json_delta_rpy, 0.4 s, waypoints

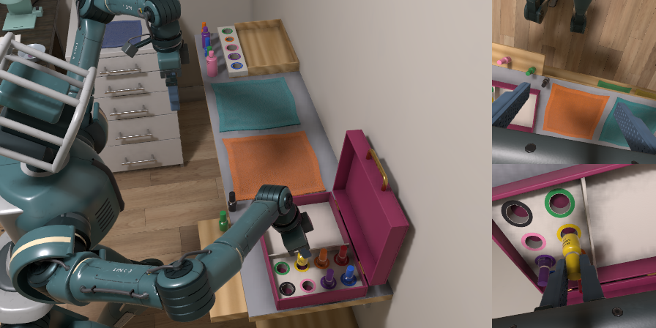R 576 -162 889, 38 0 -92, 0 100 0, 16. L 317 154 1156, 0 0 -100, 0 100 0, 110. Base. Camera 318 -872 1910, 12 70 -70, 99 -17 -1

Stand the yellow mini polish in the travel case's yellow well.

{"right": {"position": {"x": -0.1, "y": -0.6, "z": -5.5}, "rotation": {"roll": -0.1, "pitch": 0.1, "yaw": 0.0}, "grip": 0.09}, "left": {"position": {"x": -0.1, "y": 0.1, "z": 0.0}}}
